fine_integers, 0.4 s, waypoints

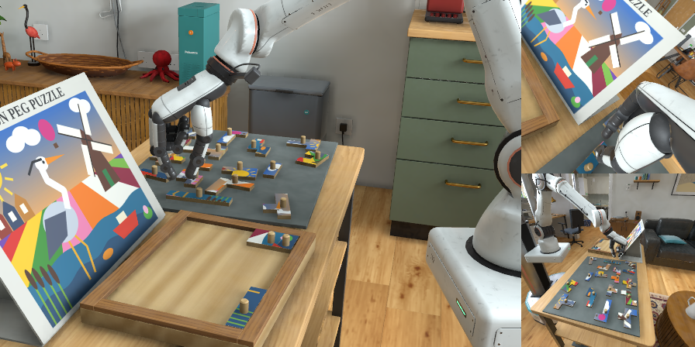R 648 -209 835, 0 1 -100, 99 15 0, 4, tips 21 48 177, 22 84 179, 9 62 105, -14 57 94, -31 56 84. Base. Camera 555 983 1301, -5 -93 -37, -100 4 3
64750,-20883,83521,-20394,-23771,-141,353,2121,4820,17689,2228,8431,17863,897,6174,10536,-1427,5702,9352,-3060,5571,8437,0,0,0

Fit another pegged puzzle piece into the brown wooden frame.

71310,-33466,82604,-20660,-23767,-114,377,2177,4785,17696,2300,8477,17869,887,6197,10489,-1434,5694,9358,-3018,5558,8400,-1,4,0
